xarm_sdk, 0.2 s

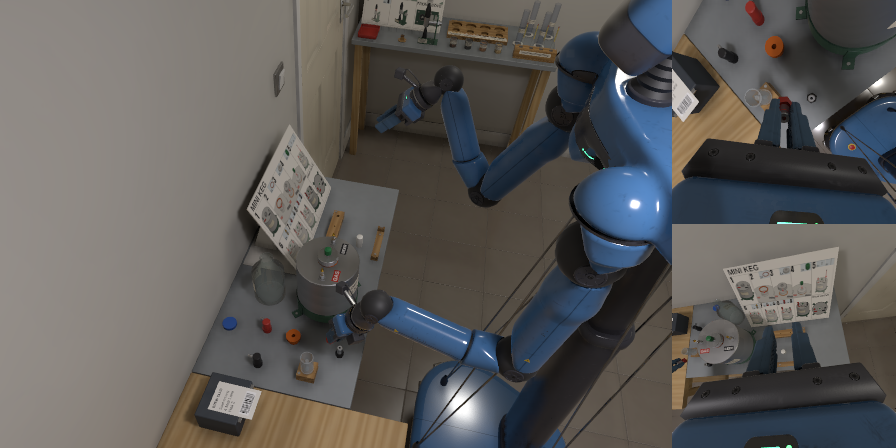R 508 -364 462, 71 4 -71, 5 -100 -1, 24. L 519 145 150, 44 -10 -89, -76 -58 -31, 14. Base. Camera 375 863 1355, 14 -67 -73, -97 -23 2
right.set_servo_cartesian([508.1, -364.0, 461.6, -179.3, -45.0, 2.2])
right.set_gripper_position(214)
left.set_servo_cartesian([518.5, 144.5, 149.5, -160.9, -19.0, -59.1])
left.set_gripper_position(129)
base.move(0.0, 0.0, 0.0)

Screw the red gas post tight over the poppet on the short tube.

right.set_servo_cartesian([508.6, -363.8, 461.5, -179.3, -44.9, 2.2])
left.set_servo_cartesian([535.2, 118.5, 206.4, -153.0, -22.6, -65.4])
left.set_gripper_position(0)
base.move(0.0, 0.1, 0.0)
